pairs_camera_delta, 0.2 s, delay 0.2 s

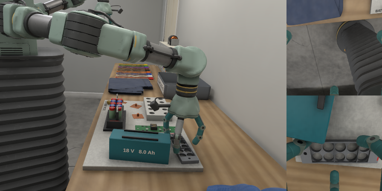R 112 138 671, -6 95 31, 35 -27 90, 83, tips 0 -50 147, 43 24 147, -42 25 147. L -214 -336 1172, -6 95 30, 47 30 -83, 142, tips 0 82 147, 71 -41 147, -71 -41 147. Base. Camera 379, 6 -95 -30

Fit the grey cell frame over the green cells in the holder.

R: position x=-1 y=+5 z=+2 rotation rx=+0.0 ry=+0.0 rz=-0.1 grip=+1 thumb thumb_x=+0 thumb_y=+0 thumb_z=+0 index index_x=+0 index_y=+0 index_z=+0 middle middle_x=+0 middle_y=+0 middle_z=+0 | L: position x=+0 y=+0 z=+0 rotation rx=-0.1 ry=+0.0 rz=+0.0 | base forward=+0 left=+0 turn_left=+0.0
